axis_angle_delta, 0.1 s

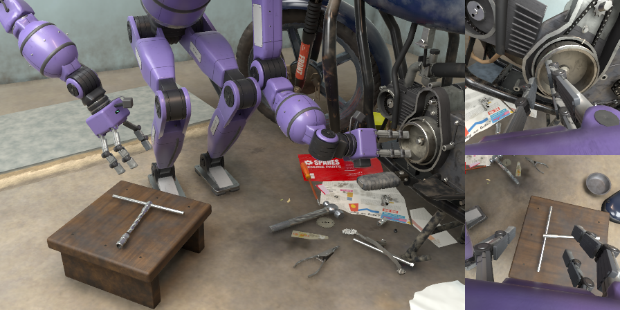R 267 -243 310, 34 44 -83, 70 -71 -9, 102. L 537 448 334, 7 98 -17, 82 4 57, 24. Camera 1525 -490 998, -81 35 -48, 39 92 0

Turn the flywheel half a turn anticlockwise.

right position: 0.0 0.0 0.0
left position: 0.7 0.4 -0.7; rotation: -0.14 -0.97 0.18 12.8; gripper: 0.0
